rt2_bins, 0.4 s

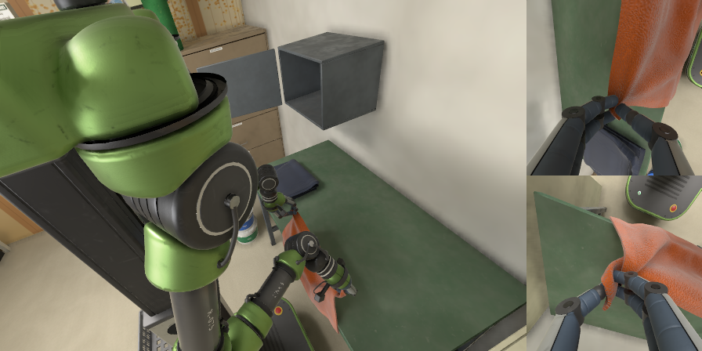R 343 -177 161, 29 0 -96, -41 90 -12, 0, tips 0 -6 145, 12 4 146, -12 3 147. L 346 177 170, 59 0 -81, -81 0 -59, 0, tips 0 10 145, 12 -3 146, -12 -3 147. Base. Camera 110 -459 935, 18 76 -63, 91 -36 -18

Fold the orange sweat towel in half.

0 150 127 114 119 143 171 255 128 128 128 128 128 128 128 128 128 152 128 113 126 140 128 255 128 128 128 128 128 128 128 128 128 128 128 128
